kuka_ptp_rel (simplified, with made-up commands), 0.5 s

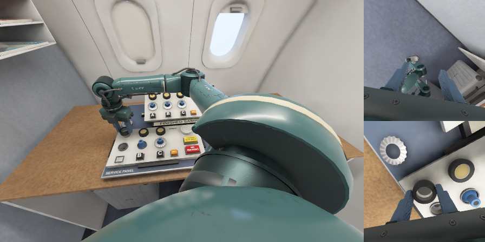R joints 81 46 -83 91 -96 91 108, 506 -247 77, 0 0 -100, -90 -43 0, 45. L joints 89 110 -70 130 -77 105 88, 239 438 196, 0 0 -100, 92 -40 0, 60. Torso joints 361. Base. Head -57 42. Camera 76 -70 476, 41 -62 -67, -83 -55 0

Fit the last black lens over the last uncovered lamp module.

R: PTP_REL {A1 -0.85, A2 -0.08, A3 -0.30, A4 -0.15, A5 -0.60, A6 -0.93, A7 -0.05}
R: GRIP(34.8)
